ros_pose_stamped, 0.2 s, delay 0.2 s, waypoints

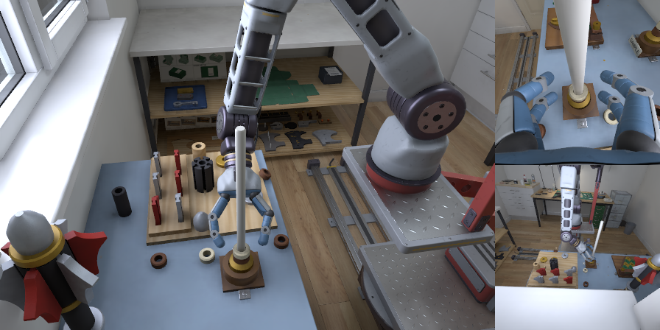R 724 152 107, 7 79 -62, 99 -10 -1, 69, tips 18 -43 146, 18 43 146, -18 42 146, -18 -42 146. Base. Camera 790 617 686, -13 -77 -63, -99 16 1
pose: {position: {x: 0.7236, y: 0.1524, z: 0.1066}, orientation: {x: -0.668, y: -0.601, z: -0.322, w: 0.298}}
gripper: {position: 0.0694}
thumb: {thumb_x: 0.0184, thumb_y: -0.0429, thumb_z: 0.1464}
index: {index_x: 0.0184, index_y: 0.0425, index_z: 0.1463}
middle: {middle_x: -0.0184, middle_y: 0.0423, middle_z: 0.1463}
ring: {ring_x: -0.0184, ring_y: -0.0422, ring_z: 0.1464}
base: {forward: 0.0000, left: 0.0000, turn_left: 0.000}

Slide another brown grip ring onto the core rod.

pose: {position: {x: 0.6958, y: 0.1062, z: 0.1266}, orientation: {x: -0.636, y: -0.629, z: -0.312, w: 0.321}}
gripper: {position: 0.0699}
thumb: {thumb_x: 0.0184, thumb_y: -0.0431, thumb_z: 0.1464}
index: {index_x: 0.0184, index_y: 0.0429, index_z: 0.1463}
middle: {middle_x: -0.0184, middle_y: 0.0427, middle_z: 0.1463}
ring: {ring_x: -0.0184, ring_y: -0.0426, ring_z: 0.1464}
base: {forward: 0.0000, left: 0.0001, turn_left: 0.000}
